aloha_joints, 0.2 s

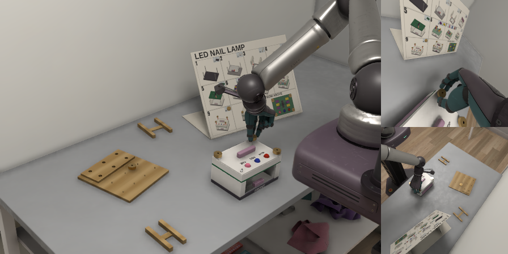R joints 48 73 52 115 63 -77 -36, 469 -122 112, 0 0 -100, 34 -94 0, 21, tips 15 29 124, 24 64 126, 6 65 125, -10 40 66, -21 39 60. Torso joints 814. Base. Camera -356 961 891, 62 -61 -49, -69 -73 3
[0.837, 1.279, 0.904, 1.998, 1.099, -1.335, -0.629, 0.22, 0.015, 0.029, 0.124, 0.024, 0.064, 0.126, 0.006, 0.065, 0.125, -0.010, 0.040, 0.066, -0.021, 0.039, 0.060, 0.814, 0.000, 0.000, 0.000]

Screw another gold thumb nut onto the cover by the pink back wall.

[0.832, 1.287, 0.903, 1.987, 1.110, -1.346, -0.613, 0.21, 0.015, 0.030, 0.124, 0.024, 0.063, 0.125, 0.006, 0.064, 0.125, -0.010, 0.040, 0.065, -0.021, 0.039, 0.060, 0.814, 0.000, 0.000, 0.000]
